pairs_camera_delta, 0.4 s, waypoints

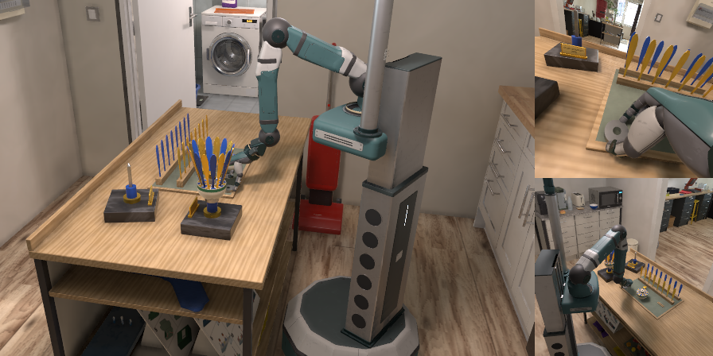R -145 28 1859, -22 97 7, -89 -23 40, 25, tips 15 14 124, 15 66 126, 7 44 66. Base. Camera 882, 3 -89 -45

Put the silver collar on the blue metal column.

position x=-18 y=-30 z=-25 rotation rx=+0.0 ry=-0.9 rz=-0.5 grip=-14 thumb thumb_x=+0 thumb_y=+8 thumb_z=-1 index index_x=+1 index_y=-8 index_z=-2 middle middle_x=+0 middle_y=+1 middle_z=-1 | base forward=+0 left=+0 turn_left=+0.0
